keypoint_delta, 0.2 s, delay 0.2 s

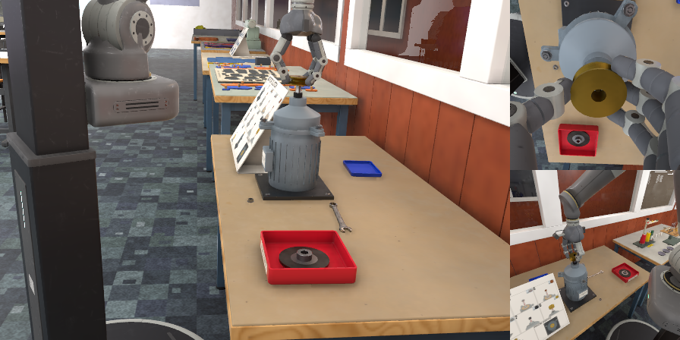R 124 163 1356, 0 100 0, 99 0 11, 47, tips 0 -33 176, 30 25 177, 0 37 179, -30 25 177. Base. Camera 488, 1 31 95, 100 -4 0

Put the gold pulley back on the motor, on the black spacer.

R500507500514499501485499498t500512497i500499500m500482497r500497499 B500500500
